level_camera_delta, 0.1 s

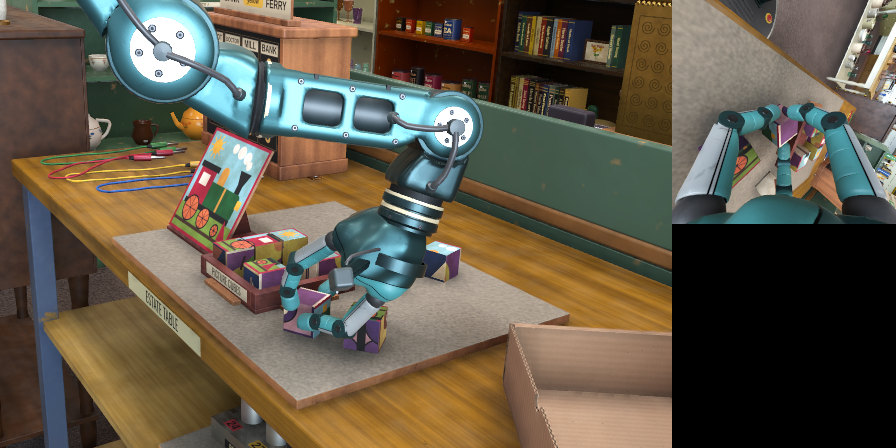R -17 358 769, -63 70 33, -31 -62 72, 38, tips 0 -14 152, 12 7 152, -47 27 153. Base. Camera 406, 1 33 95, 100 -4 0

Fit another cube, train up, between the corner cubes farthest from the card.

R500509500500500500501i500500500m499500499 B500500500
